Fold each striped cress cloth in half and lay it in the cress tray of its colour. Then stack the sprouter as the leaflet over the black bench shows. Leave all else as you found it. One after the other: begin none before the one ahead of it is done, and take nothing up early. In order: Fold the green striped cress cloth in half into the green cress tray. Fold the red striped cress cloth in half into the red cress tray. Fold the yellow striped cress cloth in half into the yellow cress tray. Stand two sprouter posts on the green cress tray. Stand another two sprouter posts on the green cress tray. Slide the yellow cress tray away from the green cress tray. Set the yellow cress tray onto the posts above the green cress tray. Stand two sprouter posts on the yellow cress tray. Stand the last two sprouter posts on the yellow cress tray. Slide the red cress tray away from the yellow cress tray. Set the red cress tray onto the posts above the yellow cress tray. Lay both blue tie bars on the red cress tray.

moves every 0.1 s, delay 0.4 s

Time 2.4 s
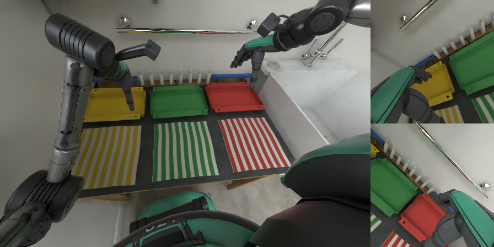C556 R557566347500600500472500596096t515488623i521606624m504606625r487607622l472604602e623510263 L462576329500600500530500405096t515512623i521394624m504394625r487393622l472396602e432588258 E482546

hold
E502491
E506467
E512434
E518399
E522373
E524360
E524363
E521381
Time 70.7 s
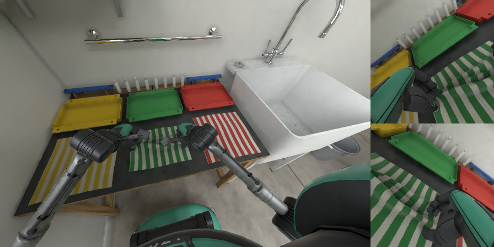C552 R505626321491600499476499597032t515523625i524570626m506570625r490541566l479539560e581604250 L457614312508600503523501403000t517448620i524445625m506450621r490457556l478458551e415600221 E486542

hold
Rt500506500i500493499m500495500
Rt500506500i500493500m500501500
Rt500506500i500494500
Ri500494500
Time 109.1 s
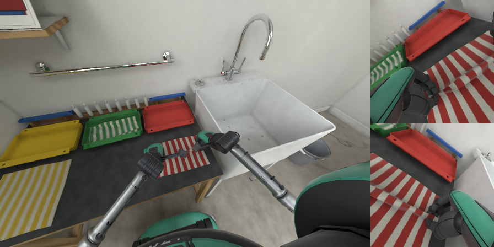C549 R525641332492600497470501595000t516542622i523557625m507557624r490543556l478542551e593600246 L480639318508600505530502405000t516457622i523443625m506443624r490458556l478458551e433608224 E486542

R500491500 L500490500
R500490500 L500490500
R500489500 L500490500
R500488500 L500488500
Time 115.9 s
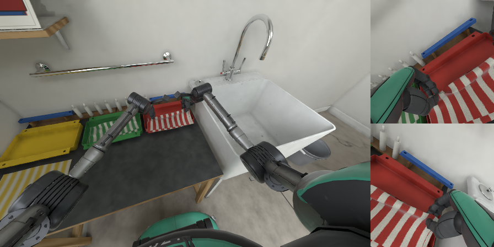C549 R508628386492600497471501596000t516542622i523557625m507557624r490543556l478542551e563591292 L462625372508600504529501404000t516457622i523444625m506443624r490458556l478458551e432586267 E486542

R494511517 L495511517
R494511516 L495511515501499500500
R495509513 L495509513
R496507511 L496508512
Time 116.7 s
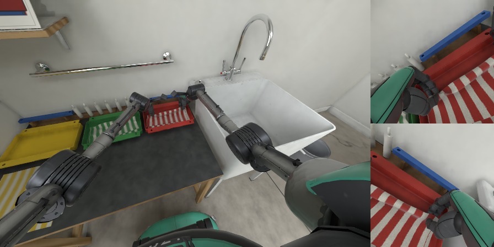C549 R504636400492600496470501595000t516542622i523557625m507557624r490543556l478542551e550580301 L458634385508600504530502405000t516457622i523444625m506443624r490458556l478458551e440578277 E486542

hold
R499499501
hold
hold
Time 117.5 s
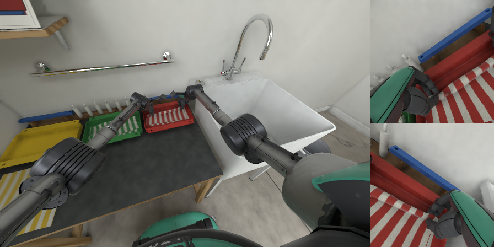C549 R503638403492600497470501595000t516542622i523557625m507557624r490543556l478542551e545574305 L457636389508600505530502405000t516458622i523444625m506443624r490458556l478458551e444572281 E486542

Rt499486502i500508501m500508501r500498505l501498507 Lt499514502i501491501m500492501r500502509l501502505
Rr500499506 Ll500501502
Ri500503500r500500504l500499503 Li500497500m500497500r500501503l500500502
Rr500499503 Lr500500502
Rr500500502 Lr500500501
Rr500500501 L500499500l500500501
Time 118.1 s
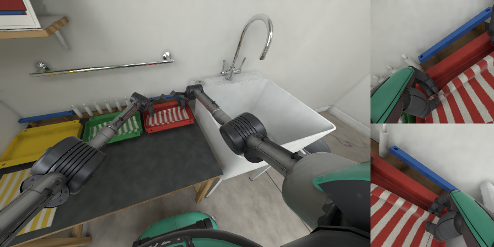C549 R503638403492600497470501595014t515534624i524562625m506562625r490540561l479540556e545574305 L457636389508600505530502405014t515466624i524438625m506437625r490459563l479460557e444571281 E486542

hold
R500499501 L499499501e498495502
L499499501e498493503
R499499501 Le499494503
R499499501 L500499501
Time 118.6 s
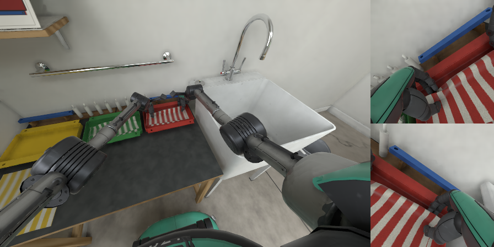C549 R503638403492600497470501595022t515528624i524565625m506566625r490540566l479539559e545574305 L457636389508600505530502405022t515472624i524435625m506435625r490460566l478460559e444571281 E486542

R499498502 L500498502
R499496503 L500496502
R499494503 L499494502
R499493503 L498492503e497494503
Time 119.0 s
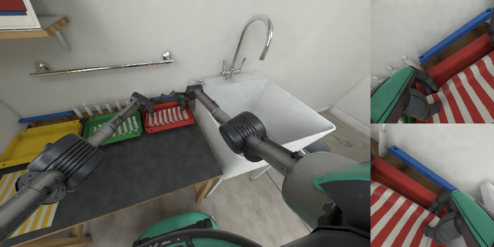C549 R503638404492600497470501595022t515528624i524565625m506565625r490540566l479539559e544573305 L456636389507600505530502405022t515472624i524435625m506435625r490460566l478461559e444570282 E486542

R498492503 L499492503e497493504
R498493503 L499493503e498493503
R499493502 L500492502
R501490499 L500489500
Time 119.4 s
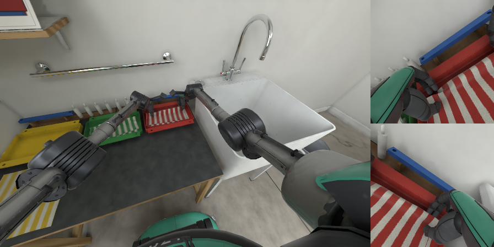C549 R502637405492600497470501595022t515528624i524565625m506565625r490540566l479539559e543571306 L456635390508600505530502405022t515472624i524435625m506435625r490460566l478461559e444568283 E486542

R502487497 L501488497
R502488495 L500488496
R503488494t500496500i500504500m500504500 L501489494t500504500i500496500m500496500
R504491490 L503491490
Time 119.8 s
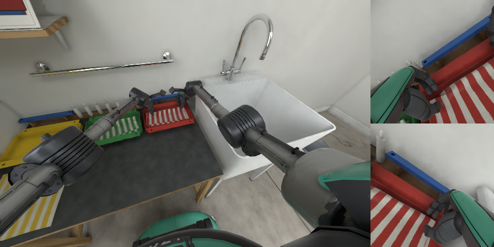C549 R502634406492600497470501595022t515528624i524565625m506565625r490540566l479539559e542568307 L456632391508600505530502405022t515472624i524435625m506435625r490460566l478461559e443565284 E486542

R506492486t500497500 L505493486e478506492
R506492482 L506492483
R507491480 L506490480
R507490479 L507490479
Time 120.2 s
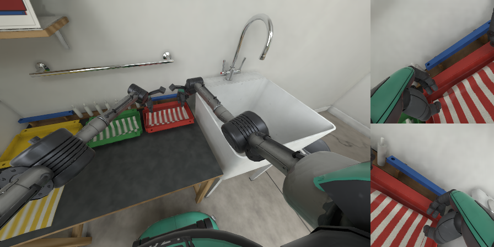C549 R502629404492600497470500595024t515527624i524566625m506566625r490540566l479539559e547573305 L456627390507600505530502405024t515472624i524434625m506434625r490460566l478461559e438567282 E486542

R507491481 L506491481
R506492484 L506493484
R504495489 L503494489
hold
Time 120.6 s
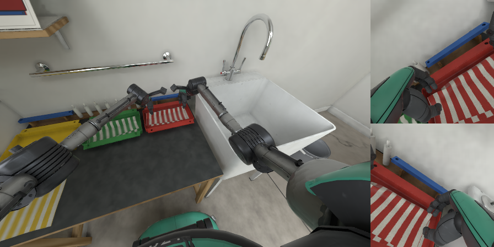C549 R504626398492600497470500595030t515524624i524569625m506569625r490540566l479539559e554582300 L458624383507600505530503405030t515476624i524431625m506431625r490460566l478461559e428570279 E486542

hold
R500500500 L501500500
L501500500
hold
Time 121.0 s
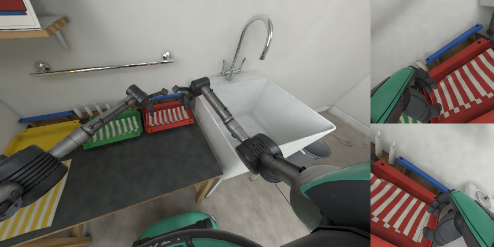C549 R507623391492600497470500595030t515524624i524569625m506569625r490540566l479539559e559587296 L461621377507600505530503405030t515476624i524431625m506431625r490460566l478461559e423572275 E486542

hold
R501496490500501501500t500495500i500505500m500505500 L500497492500501500500t500506500i500495500m500494500
R501493480500502502500t500489500i500511500m500511500 L499494484499502501500t500511500i500489500m500489500
R502491471500503503500t500484500i500515500m500515500e517514484 L498491477499502501500t500516500i500484500m500485500
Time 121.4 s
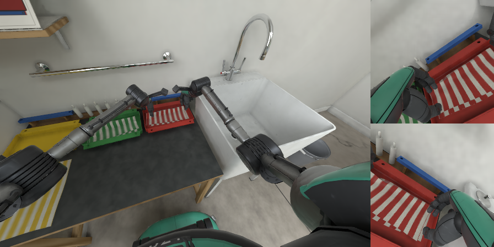C549 R507623391492600497470501595030t515524624i524569625m506569625r490540566l479539559e559587296 L461621376507600505530502405030t515476624i524431625m506431625r490460566l478461559e423572275 E486542

R502489467499503503500t500483500i500517500m500517500 L499488473499503501500t500517500i500483500m500483500
R502488463499503504500t500485500i500515500m500515500 L499488470499503502500t500515500i500486500m500486500
R502487460498503504500m500509500 L499488468499503502500m500491500
R501487458498503504500 L499487467498503502500e478498485
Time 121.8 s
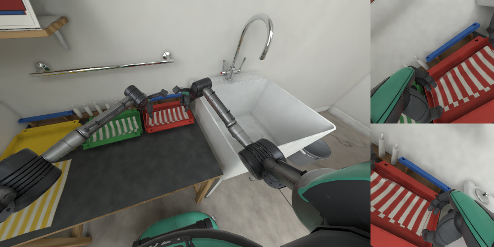C549 R507621385490599497471500596045t515517624i524577625m506577625r490540566l479539559e561589293 L461619372507600504529502404045t515483624i524423625m506423625r490460566l478461559e420573273 E486542

R502486457498503504500 L499487466498504502500e478496485
R502487457498503504500 L499487466498504502500e480496485
R502487458498503504500 L499488466498504502500e482497485
R502488461498503504500 L499488468498503501500
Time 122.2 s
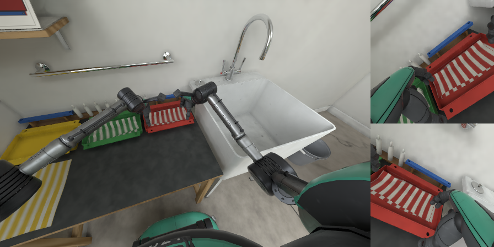C549 R507617370485599497476499597079t515500625i524594626m506594625r490540566l479539559e568595285 L460615360504600504525502403079t515500624i524406626m506406625r490460566l478461559e412574268 E486542

R501489464499503504500 L499489471498503501500
R501491469499502503500 L499491476498503501500
R501493475499502502500 L499492480
R500495486 L499495488499501501500
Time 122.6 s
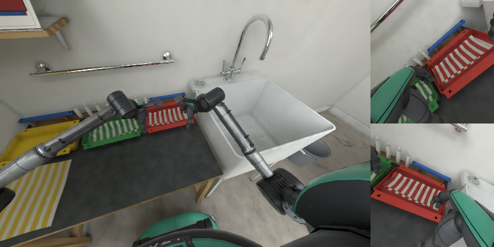C549 R507611353479598496480499598080t515499624i524594626m506594625r490540566l479539559e574600275 L459610346502600502520501402080t515501624i524406626m506406625r490460566l478461559e404573262 E486542

R500498495
hold
hold
hold
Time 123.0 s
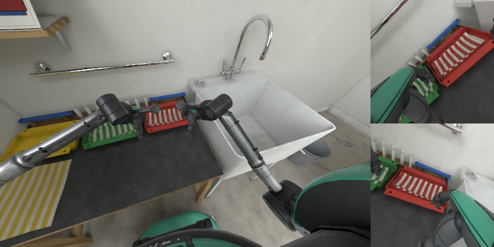C549 R507608342474597497484499599080t515499624i524594626m506594625r490540566l479539559e577603267 L459606337500600500517500401080t515501624i524406626m506406625r490460566l478461559e399572257 E486542

B501504503
B502514509
B503525516
B503527517
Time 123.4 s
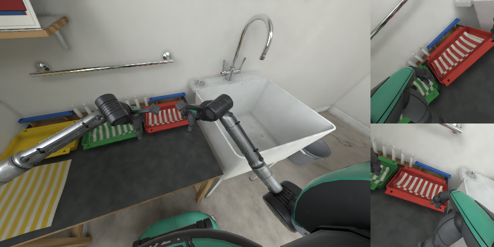C549 R507607341475597496484500599080t515499624i524594626m506594625r490540566l479539559e577603267 L459606336500600500516500401080t515501624i524406626m506406625r490460566l478461559e398572256 E486542

B503518512
hold
B500501501
B500501501
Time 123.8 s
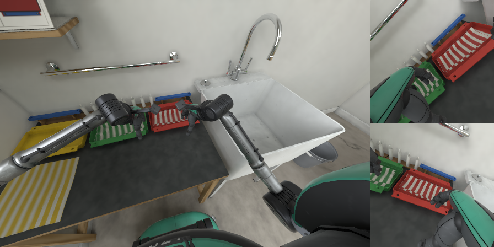C549 R507608341474597496484500599080t515499624i524594626m506594625r490540566l479539559e578603266 L458606336499600500516500401080t515501624i524406626m506406625r490460566l478461559e399572257 E486542

R500499499 B500503502
B501504503
B501506503
B501506504
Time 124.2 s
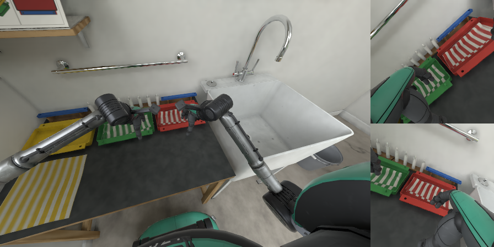C549 R507608341474597496484500599080t515499624i524594626m506594625r490540566l479539559e576603267 L458606336500600500516500401080t515501624i524406626m506406625r490460566l478461559e397572256 E486542

B500506504
B501506505
B501508505
B501509506
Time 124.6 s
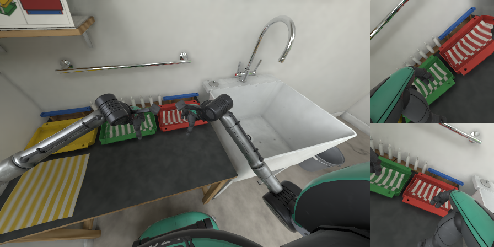C549 R507607341475597496484500599080t515499624i524594626m506594625r490540566l479539559e578603267 L459606336500600500516500401080t515501624i524406626m506406625r490460566l478461559e399572257 E486542

B501510506
B502510507
B502511507
B502511507
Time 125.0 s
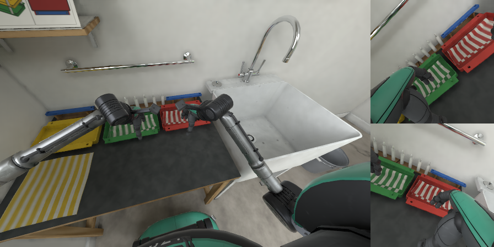C549 R507607341474597496484500599080t515499624i524594626m506594625r490540566l479539559e577603267 L459606336500600500516500401080t515501624i524406626m506406625r490460566l478461559e399572257 E486542

B501511507
B501511508
B502512508
B502512508
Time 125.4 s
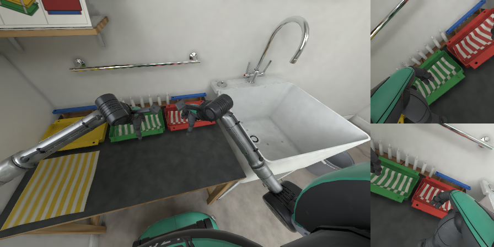C549 R507607341474597496484500599080t515499624i524594626m506594625r490540566l479539559e577603267 L459606336500600500516500401080t515501624i524406626m506406625r490460566l478461559e399572257 E486542

B502511507
B501511507
B502511507
B501511507
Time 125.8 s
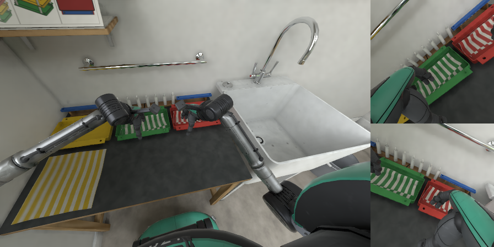C548 R507607341474597496484500599080t515499624i524594626m506594625r490540566l479539559e577603267 L459606336500600500516500401080t515501624i524406626m506406625r490460566l478461559e399572257 E486542

B502510507
B501510507
B501509506
B501509505
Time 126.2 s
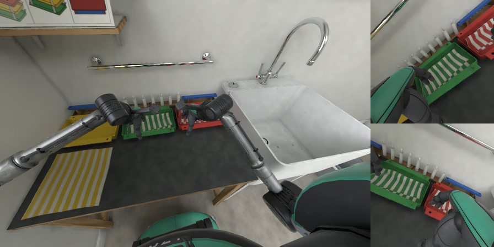C549 R507607341474597496484500599080t515499624i524594626m506594625r490540566l479539559e577603267 L459606336500600500516500401080t515501624i524406626m506406625r490460566l478461559e399572257 E486542

B501508505
B501507505
B501506505
B501505504
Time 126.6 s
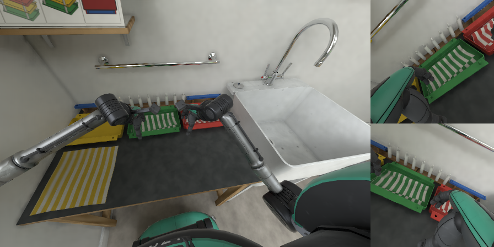C549 R507607341475597496484500599080t515499624i524594626m506594625r490540566l479539559e577603267 L459606336500600500516500401080t515501624i524406626m506406625r490460566l478461559e399572257 E486542

B501505503
hold
B500503502
hold
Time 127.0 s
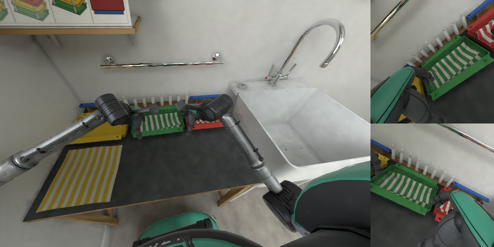C549 R507607341475597496484500599080t515499624i524594626m506594625r490540566l479539559e577603267 L459606336500600500516500401080t515501624i524406626m506406625r490460566l478461559e399572257 E486542

hold
hold
hold
hold
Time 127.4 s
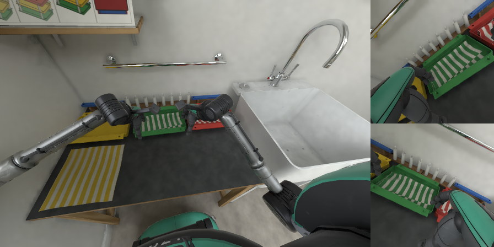C549 R507607341475597496484500599080t515499624i524594626m506594625r490540566l479539559e577603267 L459606336500600500516500401080t515501624i524406626m506406625r490460566l478461559e399572257 E486542

hold
hold
hold
hold
hold
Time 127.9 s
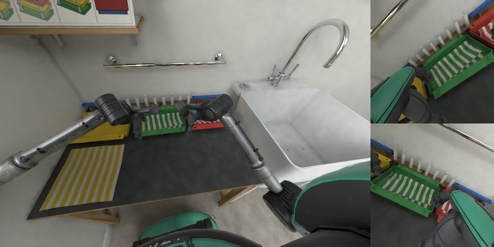C549 R507607341475597496484500599080t515499624i524594626m506594625r490540566l479539559e577603267 L459606336500600500516500401080t515501624i524406626m506406625r490460566l478461559e398572256 E486542

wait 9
R500501500 L500501500
R500507500e498508499 L500507500e506520497
R500516500e495519499 L500517500e512542495
R500525500499500500500e494528499 L501526499499500500500e516556495
R500526501e494530499 L500526500e516555496
R500522500e495529500 L500522500e516551497
R500515499e494525502 L500515500e517545498
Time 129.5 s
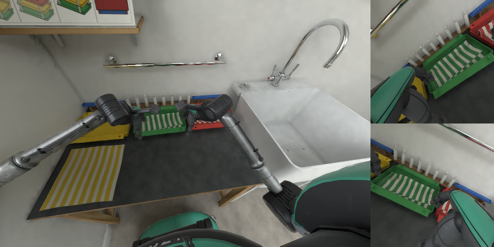C549 R507608341475597496484500599080t515499624i524594626m506594625r490540566l479539559e577603266 L459606337500600500517500401080t515501624i524406626m506406625r490460566l478461559e399573256 E486542

R500504499501500500500e494515502 L500505500e517532498
Le512515498
hold
hold
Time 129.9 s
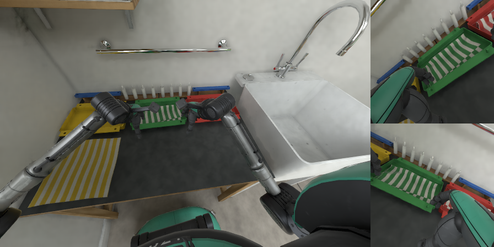C551 R509607336475597495484501599080t515499624i524594626m506594625r490540566l479539559e576604261 L460606332500600499516499401080t515501624i524406626m506406625r490460566l478461559e407584249 E486542

hold
hold
L500500500e505505498
Le517515494
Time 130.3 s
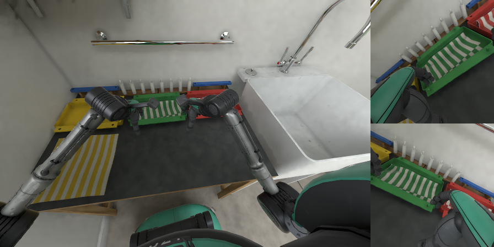C552 R509604335474597496484500599080t515499624i524594626m506594625r490540566l479539559e574604260 L460603330500600499516499401080t515501624i524406626m506406625r490460566l478461559e412589247 E486542

Le529522491
Le535524490
L501500500501500501500e537521490
Le539519490
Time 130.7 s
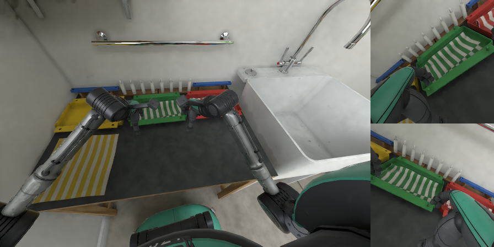C552 R509605335475597496484500599080t515499624i524594626m506594625r490540566l479539559e575604260 L460604330500600499516499401080t515501624i524406626m506406625r490460566l478461559e412590247 E486542

L500500499e530513493
Le515506497
hold
L500500501500500500500
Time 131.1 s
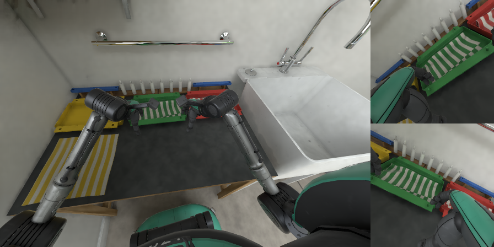C552 R509605335475597496484500599080t515499624i524594626m506594625r490540566l479539559e575604260 L460603330500600500516500401080t515501624i524406626m506406625r490460566l478461559e425598243 E486542

hold
L500500500
B500503502
B502514509
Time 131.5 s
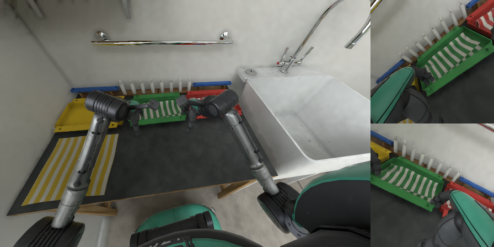C552 R509605335475597496484500599080t515499624i524594626m506594625r490540566l479539559e575604260 L460603330500600500516500401080t515501624i524406626m506406625r490460566l478461559e433602241 E486542

B504529520
B505543529
B505548532
B505545529
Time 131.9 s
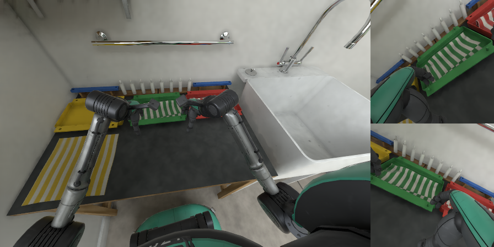C552 R509605335474597496484500599080t515499624i524594626m506594625r490540566l479539559e574604260 L460603330500600500516500401080t515501624i524406626m506406625r490460566l478461559e433602241 E486542

B503531521
B501514510
hold
hold
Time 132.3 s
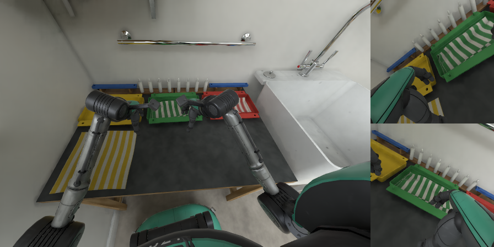C552 R509605335475597496484500599080t515499624i524594626m506594625r490540566l479539559e575604259 L460604330500600500516500401080t515501624i524406626m506406625r490460566l478461559e434602241 E486542

hold
hold
hold
hold
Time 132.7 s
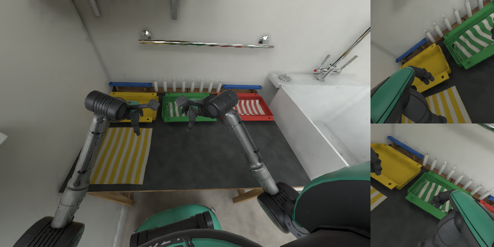C552 R509605335475597496484500599080t515499624i524594626m506594625r490540566l479539559e575604260 L460603330500600500516500401080t515501624i524406626m506406625r490460566l478461559e433602242 E486542

hold
hold
hold
hold
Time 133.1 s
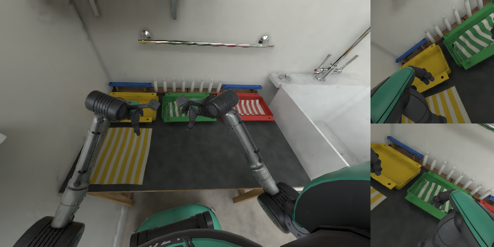C552 R509605335475597496484500599080t515499624i524594626m506594625r490540566l479539559e575604260 L460604330500600500516500401080t515501624i524406626m506406625r490460566l478461559e434602242 E486542

L498500499
L492502497500501500500e500503493
L481506493500503499500e502507484
L467511487500505499500e503510473
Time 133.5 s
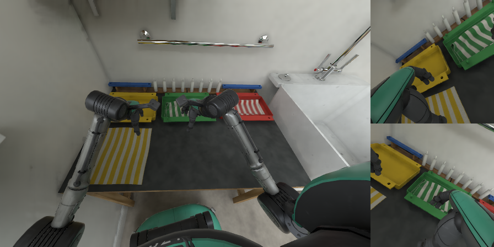C552 R509605335475597496484500599080t515499624i524594626m506594625r490540566l479539559e575604260 L460603330500600500516500401080t515501624i524406626m506406625r490460566l478461559e433602242 E486542

L454514480501506501500e503511463
L444517473501505504500e503510457
L439517468501505506500e503508455
L441516465501504508500e503505457
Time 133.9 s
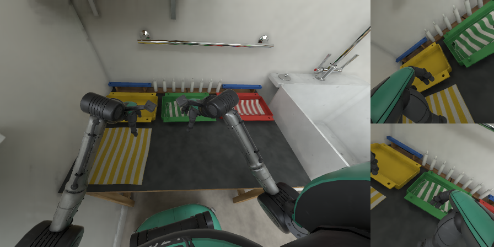C552 R509605335474597496484500599080t515499624i524594626m506594625r490540566l479539559e574604260 L457605329500600500514500401080t515501624i524406626m506406625r490460566l478461559e433603239 E486542

L448512467501503509500e503502462
L462508474500502508500e502500472
L478503485500501506500e501499485
L492502494
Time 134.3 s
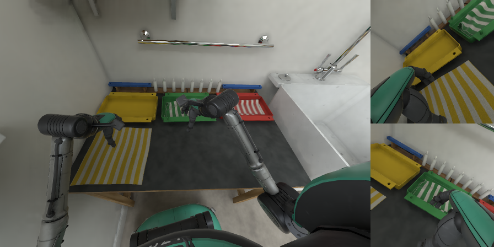C552 R509605335474597496484500599080t515499624i524594626m506594625r490540566l479539559e575604260 L436611319497600501506501400080t515501624i524406626m506406625r490460566l478461559e434607222 E486542

hold
L500500500
L500499500
hold
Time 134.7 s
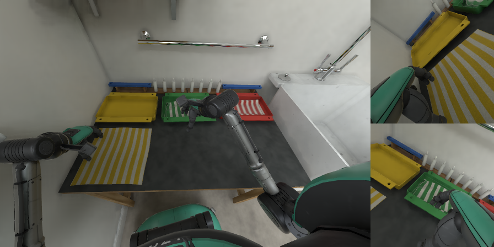C552 R509605335474597496484500599080t515499624i524594626m506594625r490540566l479539559e575604260 L419615309487599503503503400080t515501624i524406626m506406625r490460566l478461559e435607211 E486542

hold
R487500494
R474500488500501501500 Le492498498
R463501483500502501500 Le487497497
R459502481500503501500
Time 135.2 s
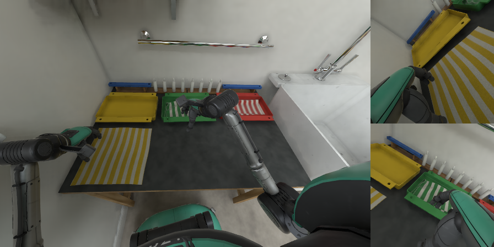C552 R509605335475597496484500599080t515499624i524594626m506594625r490540566l479539559e575604260 L418615309486599503503503400080t515501624i524406626m506406625r490460566l478461559e435607210 E486542

R456503479500503502500e480502503 Le493498498
R457504479500502502500e486499508
R459506480500502502500e491496514 L500500500
R462508481500502502500e493495517
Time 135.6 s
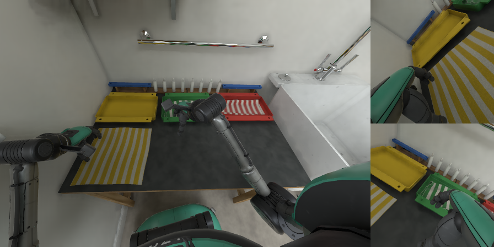C552 R498605330474596497486500599080t515499624i524594626m506594625r490540566l479539559e570605260 L418615309486599502503503400080t515501624i524406626m506406625r490460566l478461559e433607209 E486542

R466509483500503502500e493495515
R470509484e492496512 L500500500
R475509485500502502500e493497509 L500500500
R479511486500503502500e493499503
